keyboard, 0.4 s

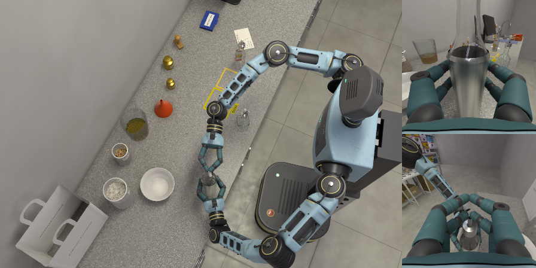R 5 1428 431, -14 21 -97, -99 0 15, 0, tips 19 -6 131, 19 7 130, -19 9 130, -19 -8 130. L 5 1611 431, -18 6 98, 98 -1 19, 51, tips 19 33 130, 19 -35 131, -19 -35 131, -19 33 131. Camera 2669, -2 93 37, 100 2 0

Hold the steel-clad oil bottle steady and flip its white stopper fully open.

R> d5 r2 s22 L> x15
